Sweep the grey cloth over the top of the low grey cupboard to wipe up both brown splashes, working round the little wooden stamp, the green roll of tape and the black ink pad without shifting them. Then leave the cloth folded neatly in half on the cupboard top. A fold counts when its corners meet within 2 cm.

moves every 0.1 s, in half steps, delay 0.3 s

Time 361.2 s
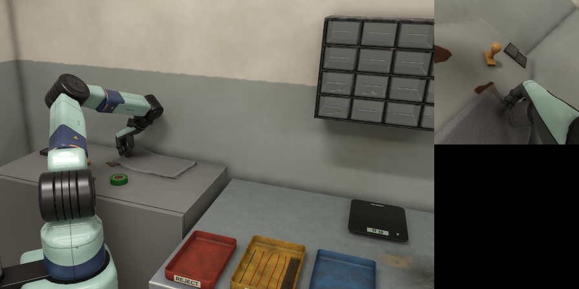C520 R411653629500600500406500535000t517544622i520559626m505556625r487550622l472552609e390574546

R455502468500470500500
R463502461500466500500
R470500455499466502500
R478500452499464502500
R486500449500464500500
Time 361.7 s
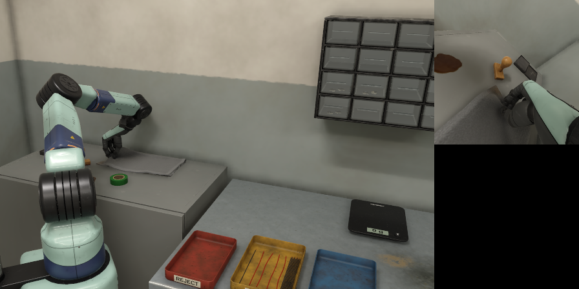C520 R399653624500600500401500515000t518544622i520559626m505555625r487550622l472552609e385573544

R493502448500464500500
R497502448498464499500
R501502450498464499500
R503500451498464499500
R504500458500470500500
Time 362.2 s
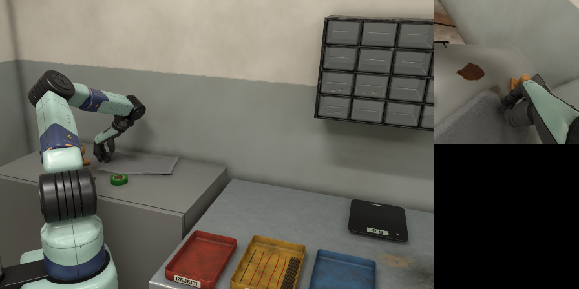C520 R395653612500600501401500486000t518544622i520559626m505555625r487550622l472552609e381570540

R505500469500478500500
R503500484500486500500
hold
hold
hold
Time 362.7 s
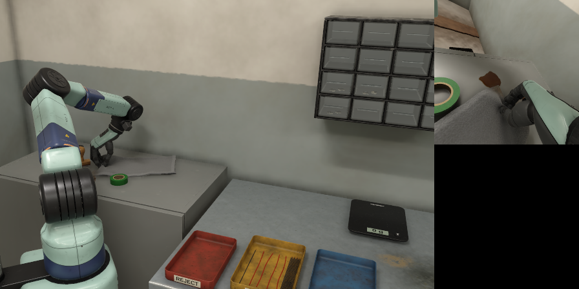C520 R396653603500600501407500463000t519544622i520559626m505555625r487550622l472552609e379568538

R501502494498498499500
R503502484498494499500
R504502473500490500500
R503502466500488500500
R494502466500488500500
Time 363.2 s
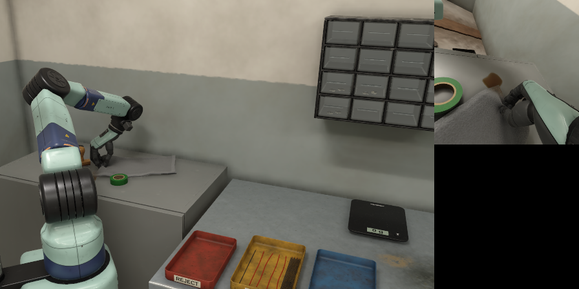C520 R396653602500600500408500461000t519544622i520560626m505555625r487550622l472552609e378568538

R483500470500488500500
R471500476500490500500
R469500481
R473502487500496500500
R482500492
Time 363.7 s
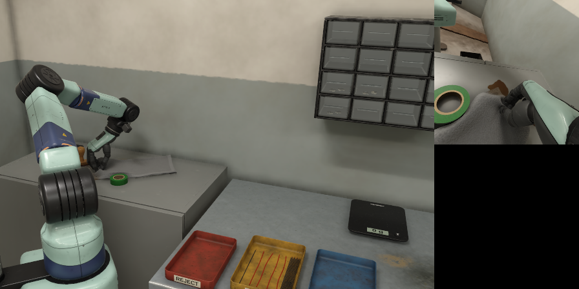C520 R394653594500600500412500452000t519544622i520560626m505554625r487550622l472552609e376566535

hold
R496500498
hold
hold
R490502498
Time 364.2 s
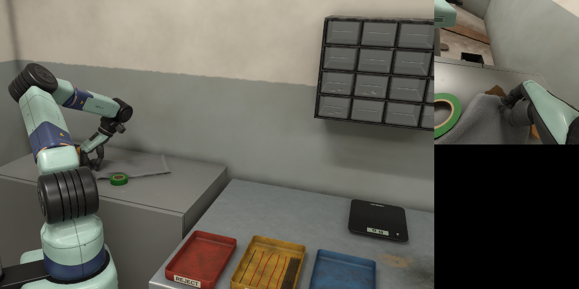C520 R390653592500600500413500450000t519544622i520560626m505554625r487550622l472552609e372564532

R483502494
R470502488500498500500
R465500486
R457500484500496500500
R457502484
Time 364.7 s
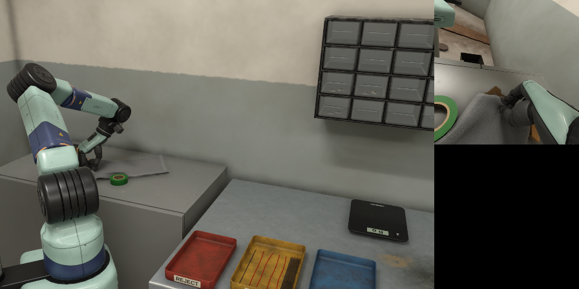C520 R388654591500600500413500450000t519544622i520560626m505554625r487550622l472552609e372564531

R455502484
R457502483500498500500
R458500481
R462500478500496500500
R464500472499492502500
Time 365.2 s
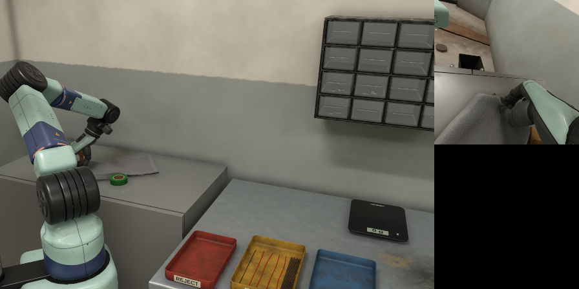C520 R378654588500600500414500449000t519544622i520560626m505554625r487550622l472552609e367562527

R469502468498490499500
R473502463500488500500
R477502463500486500500r500499500
R483500470
R488502479500492500500
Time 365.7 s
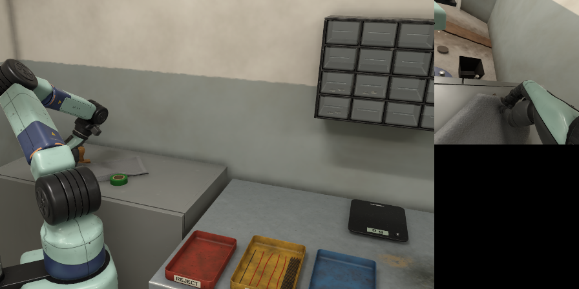C520 R370654582500600500417500445000t519544622i520560626m505554625r487550622l472552609e363560521

hold
hold
R501500498
hold
hold
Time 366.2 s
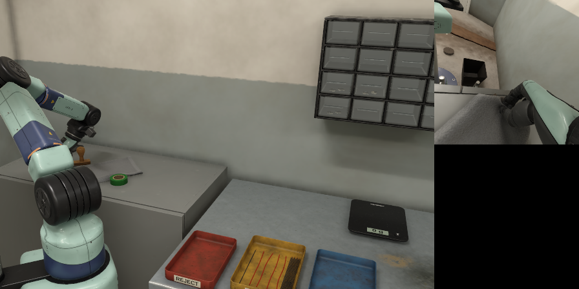C520 R367654576500600501421500439000t520544622i520560626m505554625r487549622l472552609e360558516

hold
Rt500525486i500480491m499495496r500505500l499504501
Rt497499499i501498498m499509500r499518501l498512502
Rt495476502i501514499m499516500r499525500l500524501
Rt495471503i500517499m500521501r501519500
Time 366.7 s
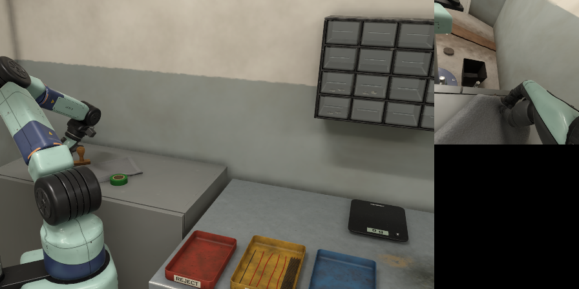C520 R367654576500600500421500439000t520544622i520560626m505554625r487549622l472552609e360558516

Rt496470502i500517500m500516501r501510499
Rt498478500i500507500m500508500r501505499l501507499
Rt499485499i500501500m500502500l501504499
Rr500502500
Rr499500500
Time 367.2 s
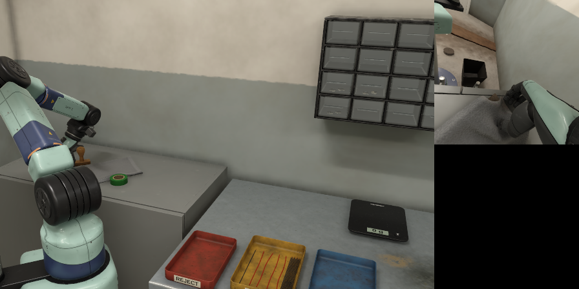C520 R367653576500600500421500439045t515518624i521577625m504576625r488575622l472576610e360558516

Rt501515499i500494499m500497499r500496500l500495500
Rt503532496i500487498m500493499
Rt505545488i500480495m500489497
Rt504533490i500484496m500490498r500495500l500496500
Rt501512497i500491499m500492499r500491500l500492500
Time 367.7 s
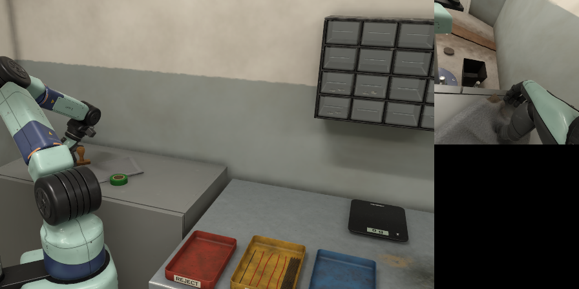C520 R367654576500600501421500439044t514515623i521574625m504575625r487575621l473576609e360558516

R498492499t500499502i499497501m500498501r500495501l500496500
R500478500t499481507i500511503m500512503r500510502l500507501
R509466509500502500500t498462507i500527502m500524503r500520501l499520500
R529458524500506500500t498459505i500531501m500527501r500524499l499521498
R550464540498510499500t499471501r500517498l501513497
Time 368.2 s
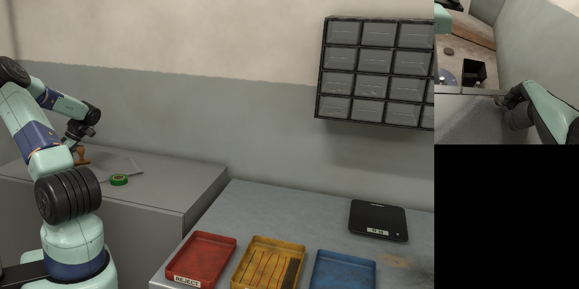C520 R367653576500600500421500439003t517545619i521561624m504564624r488567622l472569610e360558516

R568480553500514500500l501508497
R578496560500518500500
R583502563500518500500m500501500
R573502556500516500500
R553500542500512500500
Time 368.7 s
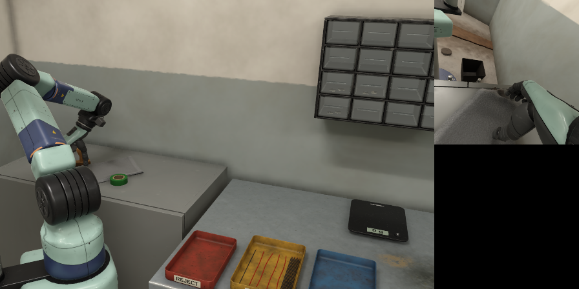C520 R376646584500600500417500444079t515500625i521594625m504594625r488594621l472593608e365557520

R530500525
R515500511
hold
hold
hold
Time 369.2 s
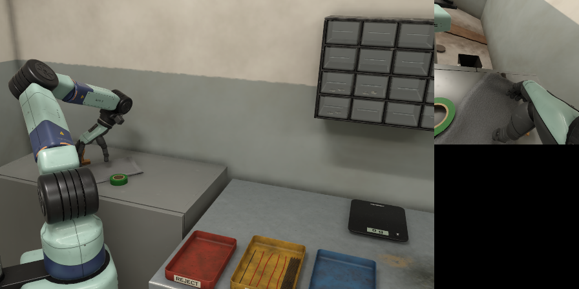C520 R389646594500600500412500453080t515499625i521594625m504594625r488595621l472596607e374561530

R502514492
R504528486501500498500
R503538484
R503536488502500496500
R502530492
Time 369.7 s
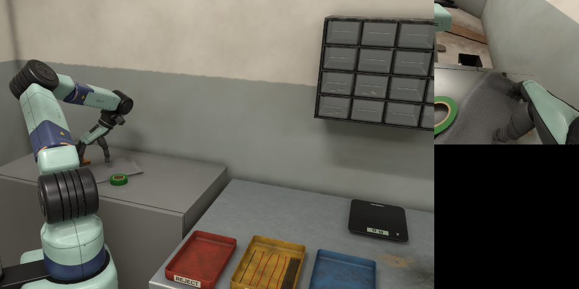C520 R390647593500600500412500453080t515499625i521594625m504594625r488595621l472596607e374562531

R502522496
R500512500
hold
hold
R509504504500502500500i501500500
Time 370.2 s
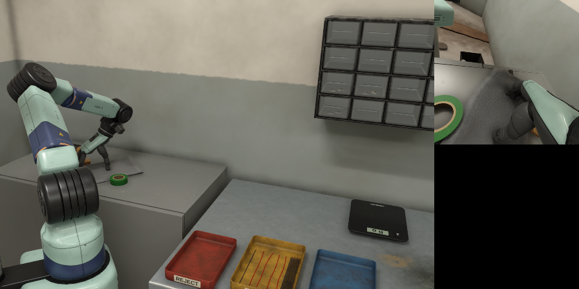C520 R390654591502600501412502453080t515499625i521594625m504594625r488595621l472596607e372564531

R520504509
R533504515
R542504519501502498500t500499499
R548504520
R552504522501504498500i500499500
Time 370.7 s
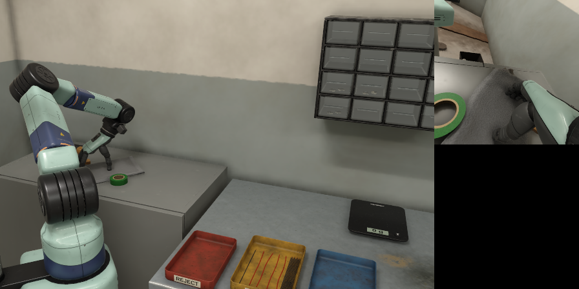C520 R393654592501600500411501454080t515500625i521595625m504595625r488595621l472596607e373564532

R552504522
R552504522500504500500
R551504519501504498500
R552504517501506498500m500498501
R552504515501508498500i500498501
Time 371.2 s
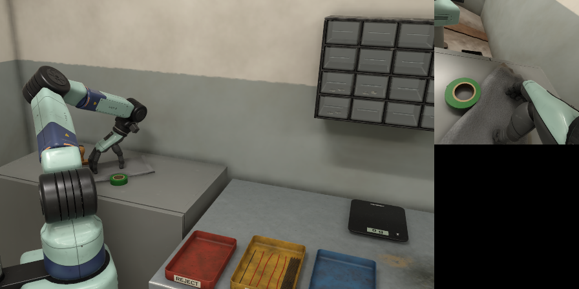C520 R403654597501600501411501455081t515500624i521595625m504595625r488595621l472596607e379567537

R553504514501510498500t501499501
R554504512501510498500
R555504510499510497500i500498500m500497500
R555504510499510497500i500499500m500499500r500497500l500497501
R556504508501512498500t500506500i500498500m500499500r500496500l500496502
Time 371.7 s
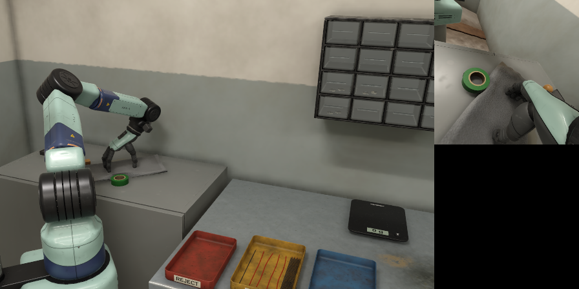C520 R415654601501600501408501460081t515499624i521595626m504595626r488595621l472596607e386569542

R555504505501512498500t500513501i500495501m500497500
R554504503501512498500t500516500i500493501m500496500
R542504500501510498500t500509500m500496500r500497500l501498501
R529504498t501502499i500495500m500496500r500496500l501497501
R516504499500504500500i500495499m500495500r500493500l500494501
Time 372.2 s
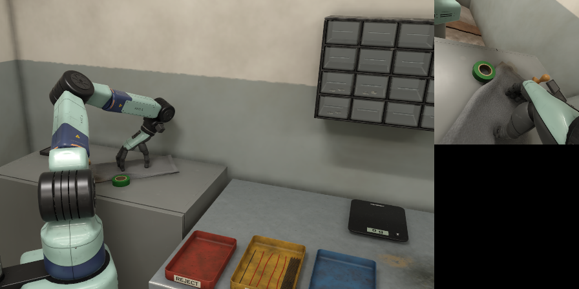C520 R427654603501600501405501469070t515508625i521593626m504594625r488591621l472592608e394571545

Rt500498499m500495500l500495500
Ri500496500m500496500r500495500l500496500
Ri500496500m500496500r500495500l499498499
hold
Rr500497500l499500498
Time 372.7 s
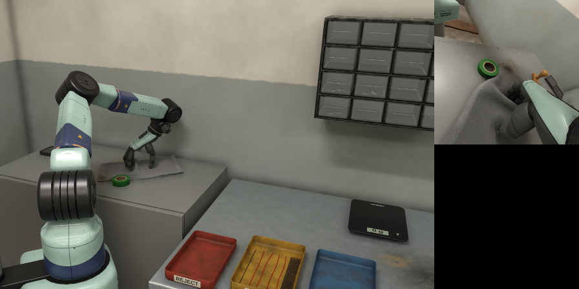C520 R432654602501600501404501473059t515514624i521587625m504587625r488584621l473583611e398572547

Rm500498500r500498500l500500499
Ri500498500r500498500l500499499
hold
Ri500498500l500499500
R501504503499504497500t500496501i500501501m500502501r500503501l500504500
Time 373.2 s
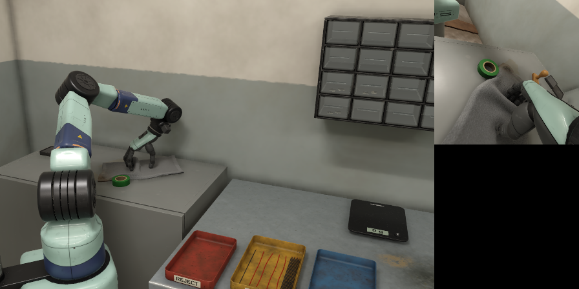C520 R432654602501600501404501473056t515513624i521585625m504584625r488579621l472581609e398572546

R499504506499508497500t500487501i500509501m500510501r500513501l500510499
R499504513500514500500t500481500i500515500m500516500r500520500l500518496
R496504518500518500500t500483499i500512500m500516500r500520499
R498504519500522500500t500487498i500512498m500512499
R501504518501522498500t501491498i500509498m500508500r500505499l500504498
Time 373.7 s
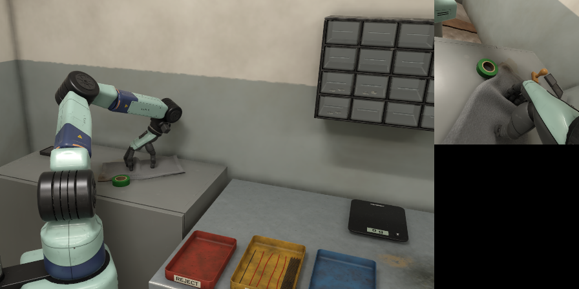C520 R432654603502600500403502476069t515505625i521590626m504589625r488587623l472588608e398572547

R508504517501522498500
R513502515501524498500r500499500
R519502511501524498500t500499500
R525502507500524500500t500507502r500497500l500499501
R531504503500524500500t500516504i500495502m499495501
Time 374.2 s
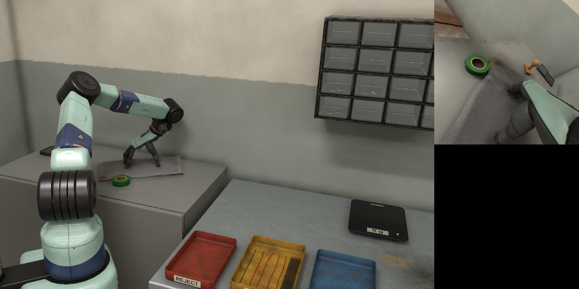C520 R433654607501600500400501492096t515488623i521606624m505607625r488603621l472601604e399572547

R537504502501522498500t500523504i500491503m499493501
R540502494501520498500t501524502i499488503m500491501
R544504490499520497500t501516501i500492502m500494501
R549504485498518499500t501506499i500496501r500499500
R547506484498516499500t501495499i500499500r500497500l500499500
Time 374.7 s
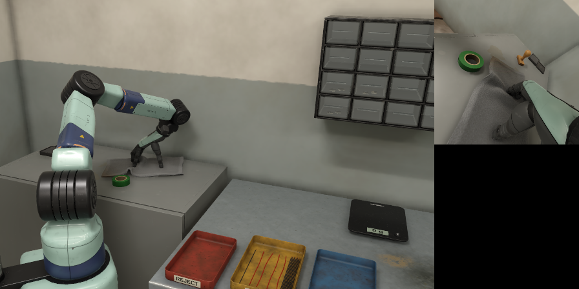C520 R439654608501600500401501510084t514504627i521601626m504604625r488600621l472599605e402571547

R540506485500514500500t501490499i500501500m500499500
R529506489500510500500t500491499m500498500r500496500l500498501
Rt500493499
R508504497t500494499i500499500
R503504497499502497500
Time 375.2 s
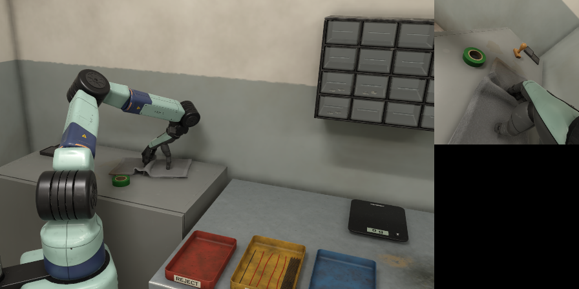C520 R448654605501600500403501523076t515510626i521599626m504601626r488598621l473595607e406570547

Rt501496500i500501500m500499500
hold
Rt501498500
hold
Rt500498499
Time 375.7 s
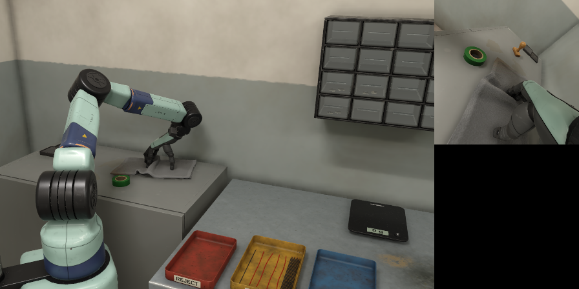C520 R450654605501600500403501524082t515502625i521598627m504601625r488596621l473596607e407570547

R502496501i500501499l500501500
R500482500t500496500r500502501l500502499
R496464489500502500500t500494500r500504501l500503498
R491450472500508500500i500502499l499504498
R480456438500520500500i500503498m500499500r500502500
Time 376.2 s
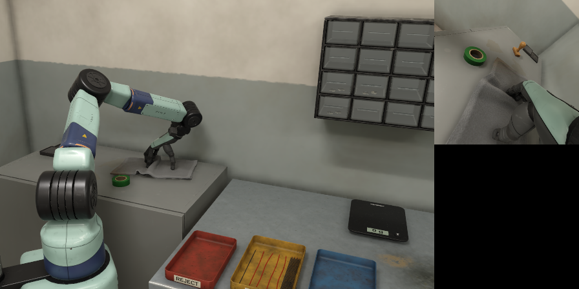C520 R450654605501600500403501524085t515500624i521598627m504601625r488596621l473596607e407570547

R468476402500534500500i500504498
R458494375500544500500
R455504365499546502500l500503499
R454506362499546502500
R455508363499546502500
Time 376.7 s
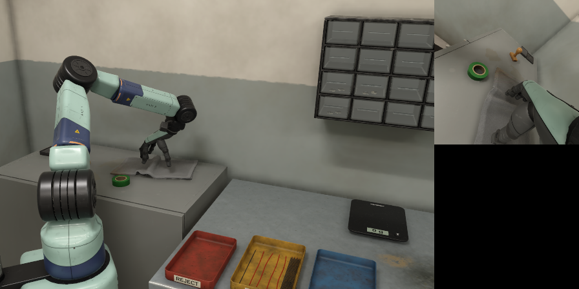C520 R446646591501600500408501539088t515494624i520595627m504600625r488600622l472597606e399560540

R461508383499538502500
R471506414499528502500
R483504450500516500500
hold
R500500496498502499500
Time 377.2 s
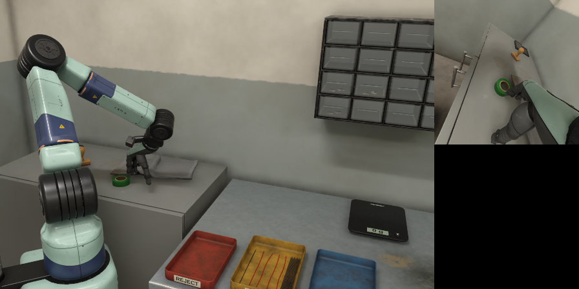C520 R436647561500600500427500568088t515494624i520595627m504599625r488600622l472600605e385544520

hold
R500500500
hold
R500508500
R498518499
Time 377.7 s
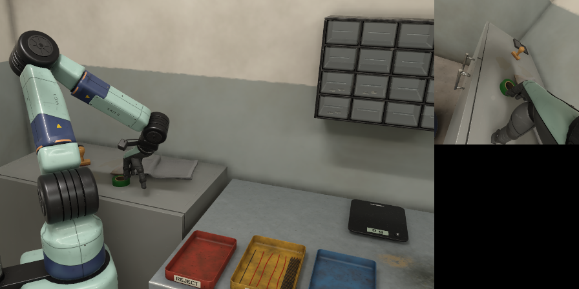C520 R435647557500600500431500572088t515494624i520595627m504599625r488600622l472600605e383541515

R498530499
R496536498
R495530502
R490518507
R488506512
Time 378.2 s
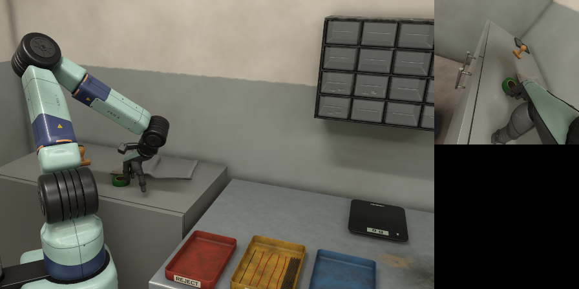C520 R434651557500600500431500572088t515494624i520595627m504599625r488600622l472600605e383542517

R487502514
R490500513
R491500509
R495500506
R497500503
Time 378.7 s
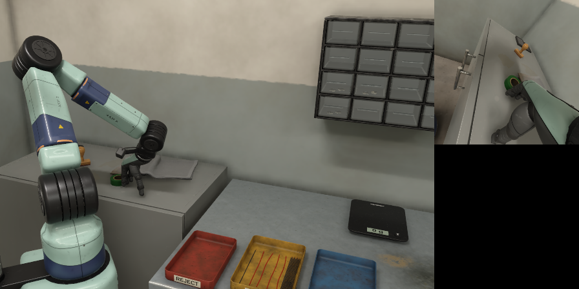C520 R432654559500600500431500572088t515494624i520595627m504599625r488600622l472600605e383544519

hold
hold
R500498500t500501500i501507498m500499500l500501499
R501486498t500512500i501497498m500488500r500489500l500493503
R505472498l500494503
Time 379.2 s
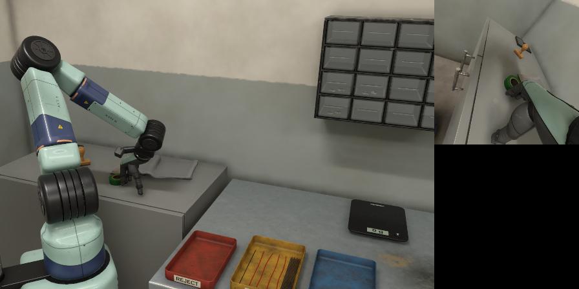C520 R431654560500600500431500572088t515494624i520595627m504599625r488600622l472600605e382544519

R511458509500494500500t500511500i500494499m500488500r500489500l500493503
R515452529500486500500t500511500i500492499m500489500r500489500l500489502
R521462569500470500500t500504500i500489500m500495500r500490500
R527478605501454498500t500503500i500489500m500495500r500495500l500493501
R529494628499446497500t500503500i500495500r500498500l500496500
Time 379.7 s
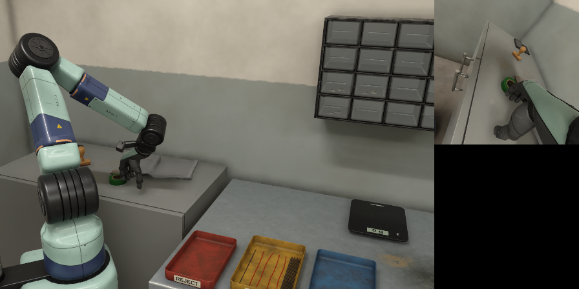C520 R432649561500600500429500571066t515507625i521591626m504586626r488587622l472592608e382542516

R529500632498444499500i500497500
R528502634498446499500t500499500
R529502628500448500500t500506499i500495499m500497499
R521500602503458499500t500500499i500499500m499499500
R515500568502472501500t500501500i500501500
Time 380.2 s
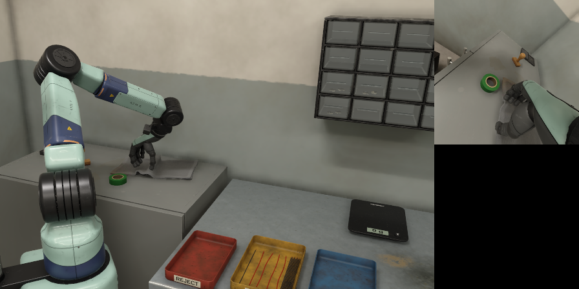C520 R438645586501600499408502539050t515514625i521579626m505579626r488580622l472581609e391551530

R506498536502486501500m500501500
R502500514
hold
hold
hold
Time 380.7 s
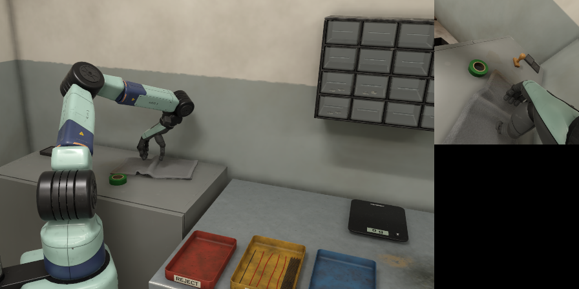C520 R442645604501600499401501514048t515515624i521578625m504578625r488580622l472581609e403564543

R497514497501500498500
R495530496
R494542495
R496542494
R497534497
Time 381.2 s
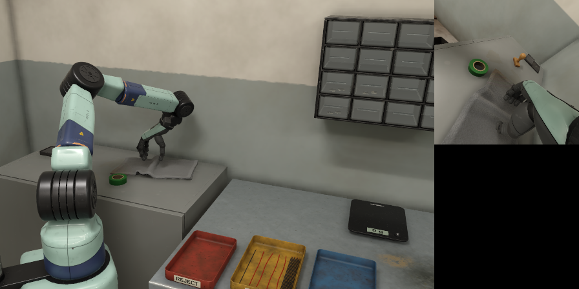C520 R442646604502600500401502514048t515515624i521578625m504578625r488580622l472581609e403565543

R499524497
R500512500
hold
hold
Rt500487500i500513500m500514500r500511500l501508500
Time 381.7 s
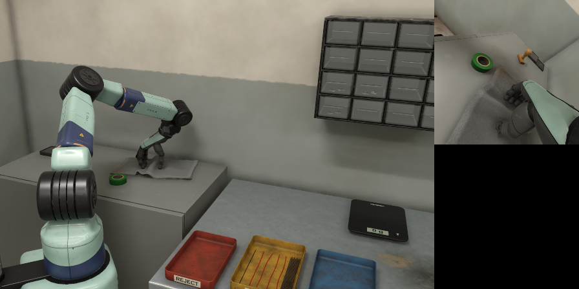C520 R441654604502600500401502514048t515515624i521578625m504578625r488580622l472581609e402568545

Rt500473499i500526499m499528500r500520500l500516497
R500504500t501472497i499527497m499529498r500519499l500514496
Rt501479496i499521496m500522498l500508497
Rt500492498m500512498l500504498
Rt500503501i500501500m500505500r500498500
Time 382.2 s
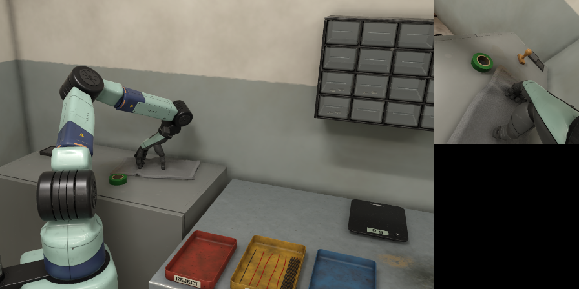C520 R441654604502600500401502514086t515496625i521597626m504597626r488595622l472593608e402568545

Rt500519505i500486505m500493502
Rt500536506i500475506m501484503r500496500l500499501
Rt501541503i500474504m501482502
R500502500499500497500t501529501m500488501
Rt501512499i500491500r500498500l500498501
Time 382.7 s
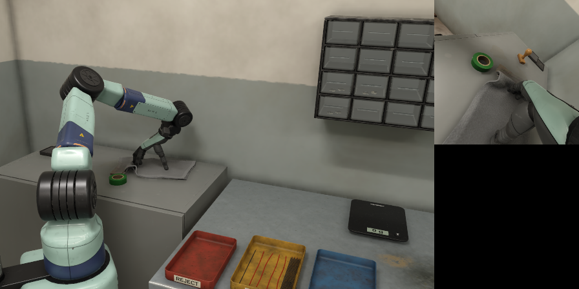C520 R441654604502600500401502514096t515495625i520604625m504609625r488599621l472599605e402568545

R500506500t500511495i500475495m500479498r500491500l500492503
R503506499t500510494i500479496m500478498r500480500l500481503
Rt500507496i501484497m500482499r500474500l500474502
Ri501494499m500492500r500477500l500478500
R500496500t500499500i500497500m500497500r500489500l500489500
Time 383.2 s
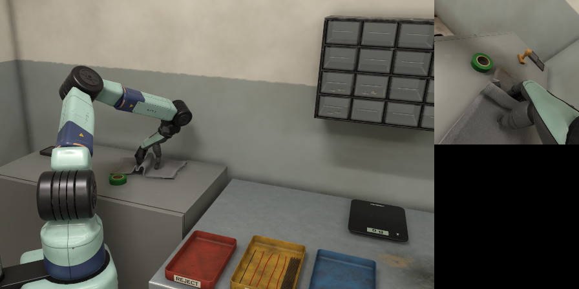C520 R441654604502600500401502514031t516530625i520572626m504581625r488591621l472592608e402568545

R500488500t500492501i500505501m500503501r500501500l500502500
R500472500t499485501i500512501m500509501r500511500l500512500
R500458500t499484501i500513501m500509501r500512500l501513500
R500446500i500509500m500506500l501509500
R500444500l500504500
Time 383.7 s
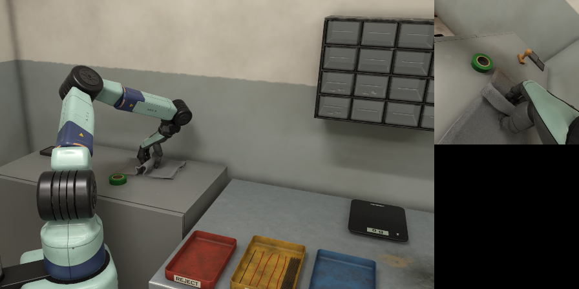C520 R441653604503600500401503514027t516528624i521568625m504571625r488569622l472570609e401567545

R500450500
R500464500
R500480500
R500490500
hold
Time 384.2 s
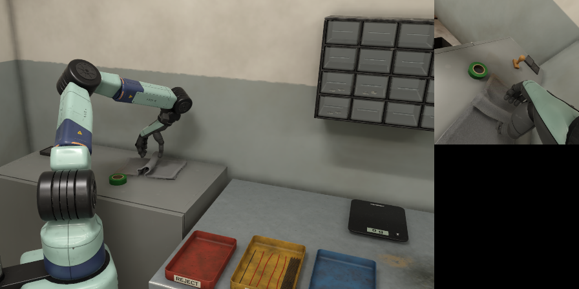C520 R441641604503600500401503514050t515515624i521579625m504579625r488579622l472582610e401562542

hold
hold
R506502501500514500500t500506500i500495500m500495500r500495500l500496500
R513506501500530500500
R522508501500550500500t500506500i500495500m500495500r500495500l500496500
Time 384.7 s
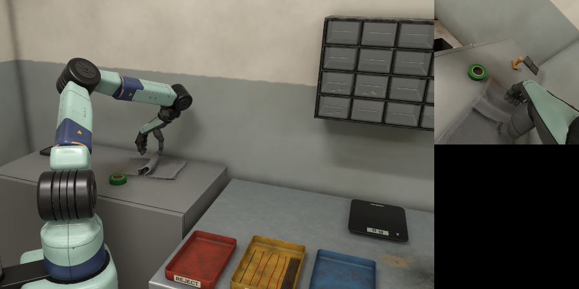C520 R441639603503600500401503514050t515515624i521579625m504579625r488579622l472582610e401561541

R526510501500562500500i500498500m500499500r500497500l500496500
R530512501500572500500t501515497i500492499m500496499
R533512500502574501500t501505499i500497500m500498500
R530512501502574501500t501514497i500492499m500495499r500499500
R533512500500574500500t500493502i500503501m500500501
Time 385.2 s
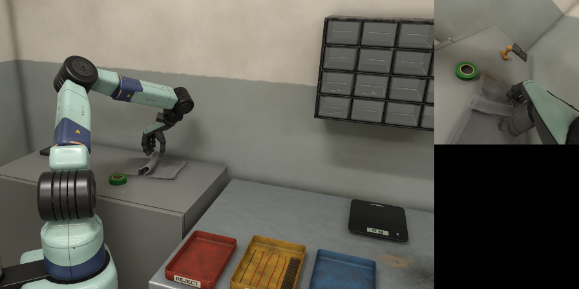C520 R445641604502600499411503546037t515522624i521573625m504574625r488573622l472576610e400560540

R530512501500574500500
R532512502501576498500t499490502
R530512501501576498500i500501500m500501500
R529510500501572498500
R524508500501556498500
